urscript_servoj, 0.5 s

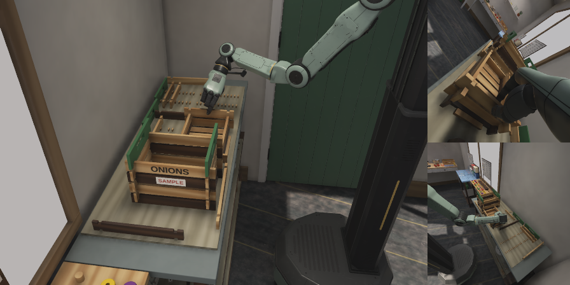R joints 28 27 71 49 -98 -110, 642 -113 122, 32 12 -94, 10 98 16, 0, tips 19 43 149, 21 70 150, 8 53 80, -13 45 71. Torso joints 787. Base. Camera 449 1272 948, 10 -81 -58, -99 -12 -1
servoj([0.4884, 0.4709, 1.2327, 0.8625, -1.7036, -1.9156])
rq_move(255)
set_thumb([0.019, 0.043, 0.149])
set_index([0.021, 0.070, 0.150])
set_middle([0.008, 0.053, 0.080])
set_ring([-0.013, 0.045, 0.071])
set_torso([0.787])
set_base([0.000, 0.000, 0.0000])

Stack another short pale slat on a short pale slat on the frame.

servoj([0.4875, 0.4723, 1.2351, 0.8627, -1.7054, -1.9120])
rq_move(241)
set_thumb([0.019, 0.039, 0.148])
set_index([0.021, 0.075, 0.150])
set_ring([-0.013, 0.046, 0.071])
set_base([0.000, 0.000, -0.0003])
